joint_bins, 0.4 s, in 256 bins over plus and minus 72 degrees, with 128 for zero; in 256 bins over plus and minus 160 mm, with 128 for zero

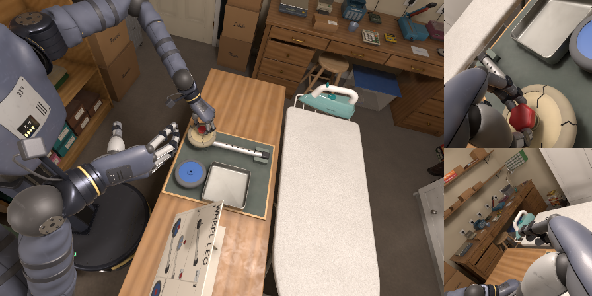R joints 39 27 -7 136 -113 76 -96, 439 -59 491, -2 96 -27, 100 4 7, 96, tips 15 -12 123, 21 106 124, 4 106 125, -13 107 122, -28 104 102. L joints 92 59 -120 106 56 -30 40, 533 250 109, -1 0 -100, -89 45 1, 28, tips 14 -25 124, 24 -69 125, 6 -69 124, -10 -40 63, -21 -39 57. Torso joints 797. Camera 576 -346 888, 5 55 -83, 99 8 11

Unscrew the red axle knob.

128 128 128 128 128 128 128 255 128 128 128 128 128 128 128 128 128 128 128 128 128 128 128 110 120 149 137 95 72 208 36 128 130 130 128 127 128 128 128 128 128 128 126 128 128 127 128
